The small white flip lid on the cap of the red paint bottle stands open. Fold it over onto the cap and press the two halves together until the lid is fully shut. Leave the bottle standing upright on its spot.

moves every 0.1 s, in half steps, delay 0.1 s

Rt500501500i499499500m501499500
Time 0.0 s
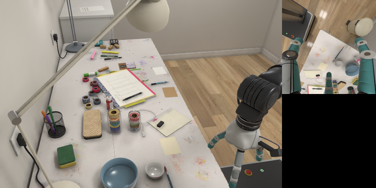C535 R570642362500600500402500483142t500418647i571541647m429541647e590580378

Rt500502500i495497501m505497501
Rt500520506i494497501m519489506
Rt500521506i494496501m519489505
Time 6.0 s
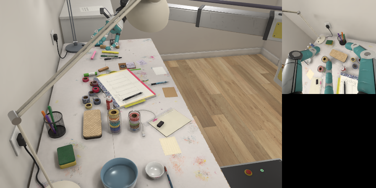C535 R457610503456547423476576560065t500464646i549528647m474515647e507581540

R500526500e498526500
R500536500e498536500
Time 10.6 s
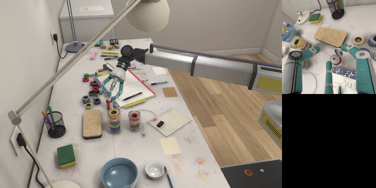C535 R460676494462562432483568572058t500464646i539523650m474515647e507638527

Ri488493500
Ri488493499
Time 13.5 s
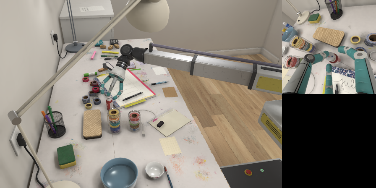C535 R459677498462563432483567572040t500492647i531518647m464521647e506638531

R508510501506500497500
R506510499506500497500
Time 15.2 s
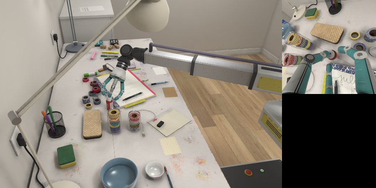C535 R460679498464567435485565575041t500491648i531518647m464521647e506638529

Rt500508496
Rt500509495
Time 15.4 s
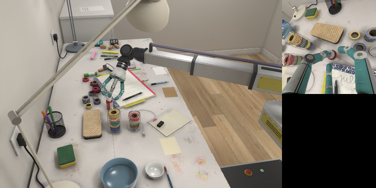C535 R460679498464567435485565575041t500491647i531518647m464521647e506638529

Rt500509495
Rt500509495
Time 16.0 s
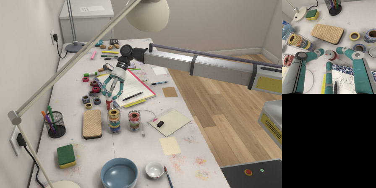C535 R460677498462563432483567572047t500467645i526515647m473516647e508638530

R533462492482512511500t500492501i509505500m492505500
R555466487484520511500t500495502i510506500m491506500
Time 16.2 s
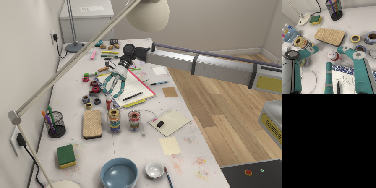C535 R463673497457557430483571568059t500459646i531518647m469518647e513638531

R574474480489528510500t500493501i510506500m490506500
R582484478493534505500t500491501i510506500m490506500
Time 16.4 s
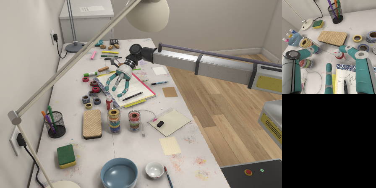C535 R470670495449552432487574566070t500456647i537522647m463521647e525638528

R576490479496534503500t500490500i510506500m490506500
R560496484498530502500t500489500i510506500m490506500
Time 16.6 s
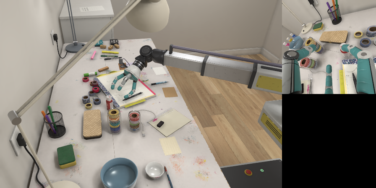C535 R478669493440551438495575566084t500450647i543525647m457525647e538638522

R538498488500520502500t500489500i510506500m490506500
R517500495500510500500t500489500i510506500m489506500
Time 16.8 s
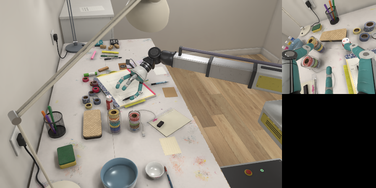C535 R482669492435550443499575566098t500443647i549529647m451528647e545638518

R504500499t500489499i510506499m490506499
Rt500489499i510506499m490506499
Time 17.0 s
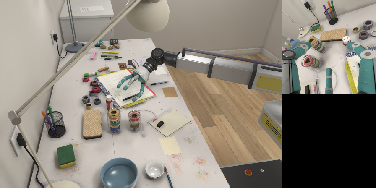C535 R482669492434550444501575566112t500436647i555532647m445532647e546638517

Rt500489500i511506500m490506500
Rt500489500i511506500m490506500
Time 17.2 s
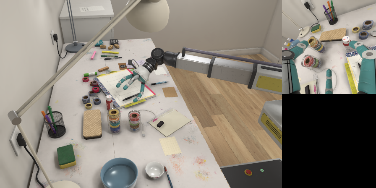C535 R482669492434550444500575566127t500428646i562536647m438536647e546638517

Rt500491501i509505500m491505500
hold
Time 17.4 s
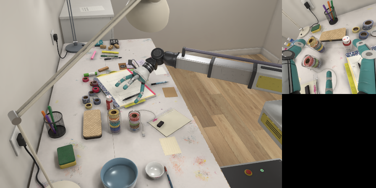C535 R482669492434550444500575566142t500421647i569540647m432540647e546638517

Rt500497500
hold
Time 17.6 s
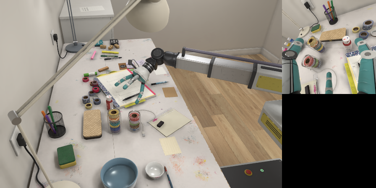C535 R482669492434550444500575566142t500419647i571541647m429541646e546638517

hold
hold
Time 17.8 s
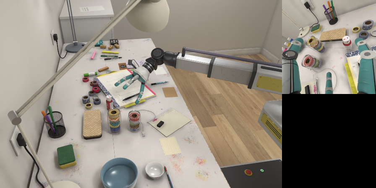C535 R482669492434550444500575566142t500419647i571541647m429541647e546638517

hold
hold
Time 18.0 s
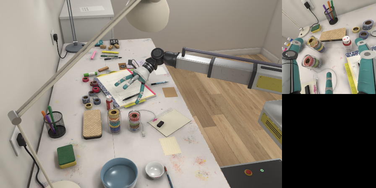C535 R482669492434550444500575566142t500418647i571541647m429541647e546638517

hold
hold
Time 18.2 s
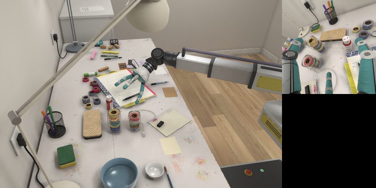C535 R482669492434550444500575566142t500418647i571541647m429541647e546638517

hold
hold
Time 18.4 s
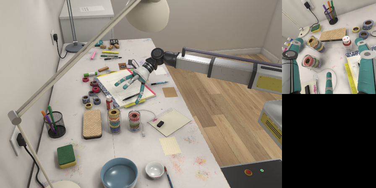C535 R482669492434550444500575566142t500418647i571541647m429541647e546638517

done
